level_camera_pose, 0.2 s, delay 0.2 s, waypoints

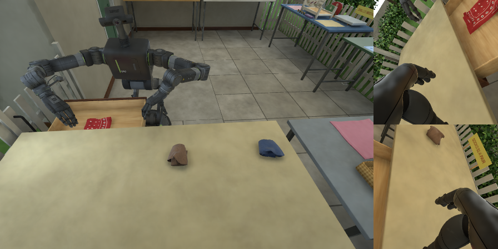R -603 644 641, -4 99 -14, 90 -2 -44, 96, tips 15 -12 123, 21 102 126, 4 107 125, -13 107 122, -28 104 102. L -159 653 698, 3 96 -28, 95 6 30, 96, tips 15 12 123, 21 -106 124, 4 -106 126, -13 -107 122, -28 -104 102. Base. Camera 902, 1 72 69, 100 -2 0
R349661410496599486590498456096t500500500i500500500m500500500r500500500l500500500 L460663425503596472595506530096t500500500i500500500m500500500r500500500l500500500 B500500500

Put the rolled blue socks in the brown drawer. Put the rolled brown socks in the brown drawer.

R356661413496599485596500473096t500501501i500504498m500499500l500499500 L482662417504595469599500514096
